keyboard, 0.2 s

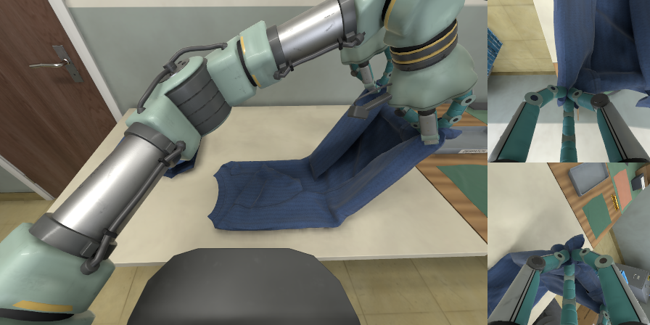R 320 189 454, 63 78 0, 39 -32 -86, 5, tips 0 -7 146, 9 7 146, -10 7 146. L 324 190 269, 63 78 1, -39 31 86, 3, tips 0 5 147, 10 -6 147, -10 -6 147. Base. Head 0 45. Camera 1285, 0 71 70, 100 0 0

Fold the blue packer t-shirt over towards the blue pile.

R> d4 r3 l2 z22 L> d5 r4 l2 z27
